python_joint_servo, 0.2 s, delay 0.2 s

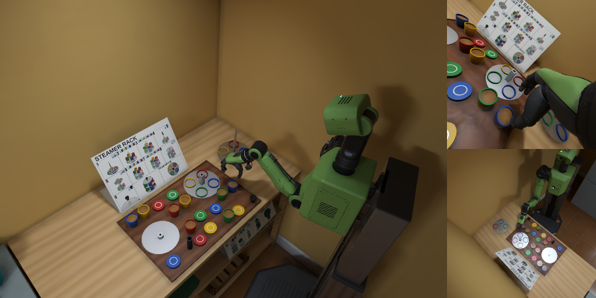R joints 10 0 122 -94 0, 499 -155 129, 2 0 -100, 100 1 2, 63, tips 15 8 124, 24 86 125, 6 86 125, -10 40 66. Torso joints 719. Base. Camera 67 784 1259, 33 -65 -69, -87 -49 4
arm.servo_j([0.183, 0.000, 2.123, -1.642, -0.006])
arm.gripper.move(0.063)
arm.move_thumb(0.015, 0.008, 0.124)
arm.move_index(0.024, 0.086, 0.125)
arm.move_middle(0.006, 0.086, 0.125)
arm.move_ring(-0.010, 0.040, 0.066)
torso.move(0.719)
base.move(0.000, 0.000, 0.000)

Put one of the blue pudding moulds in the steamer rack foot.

arm.servo_j([0.103, -0.005, 2.106, -1.559, -0.012])
arm.move_ring(-0.010, 0.040, 0.065)
